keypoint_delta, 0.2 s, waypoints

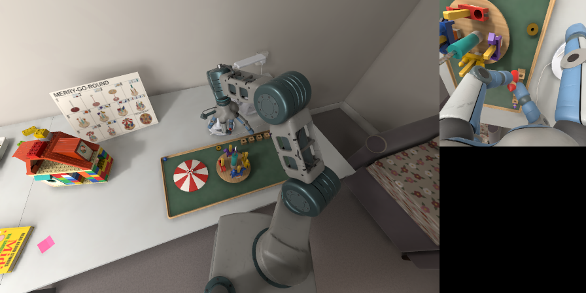R 48 604 522, 20 98 -6, 34 -1 94, 7, tips 0 -13 157, 105 0 153, 0 13 157, -103 0 153. Base. Head 8 55. Camera 1526, 0 82 57, 100 0 0

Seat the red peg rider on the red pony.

R520497472486500494492501475t500507496i499500500m500489494r505500502
